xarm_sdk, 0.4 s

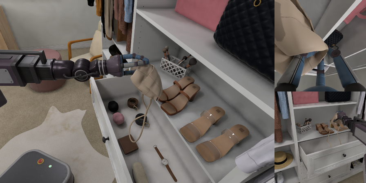R 406 -654 586, 47 -87 16, -7 14 99, 0, tips 0 -9 148, 6 4 149, -4 5 148. Camera -138 -801 917, 73 22 -65, 37 -92 10
arm.set_servo_cartesian([405.9, -654.5, 586.3, 80.9, 0.2, 28.5])
arm.set_gripper_position(0)
arm.move_thumb(0.0, -8.6, 148.2)
arm.move_index(5.6, 3.7, 148.6)
arm.move_middle(-4.2, 4.5, 147.8)

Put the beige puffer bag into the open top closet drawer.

arm.set_servo_cartesian([412.9, -663.4, 482.7, 105.1, -0.1, 28.6])
arm.set_gripper_position(312)
arm.move_thumb(0.0, 25.6, 123.4)
arm.move_index(-33.7, -19.8, 108.5)
arm.move_middle(32.9, -18.5, 109.3)
